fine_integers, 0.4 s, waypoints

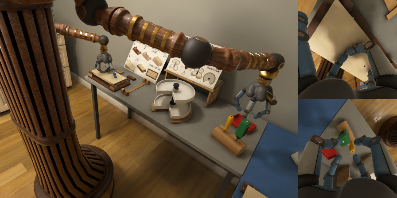R 472 -929 285, 0 0 -100, 11 99 0, 62, tips 0 -41 179, 41 0 179, 0 41 179, -41 0 179. L 578 208 64, 0 -1 -100, 99 -11 0, 5, tips 0 12 163, 133 0 168, 0 -13 163, -133 0 167. Base. Camera -483 -883 866, 71 41 -58, 56 -83 9
47204,-92941,28534,1711,31355,50,6207,0,-4105,17889,4064,-5,17909,-19,4062,17897,-4078,-25,17875,57825,20785,6425,23342,20976,-125,487,0,1181,16287,13261,-16,16772,-2,-1266,16320,-13321,2,16728,0,0,0

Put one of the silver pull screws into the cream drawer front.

47437,-93563,28390,3333,31238,71,6215,0,-4098,17890,4034,-5,17921,-19,4043,17929,-4067,-25,17955,57812,20757,6331,23383,21017,-21,321,0,1183,16288,13226,-16,16796,-2,-1267,16320,-13271,50,16728,0,-10,-4
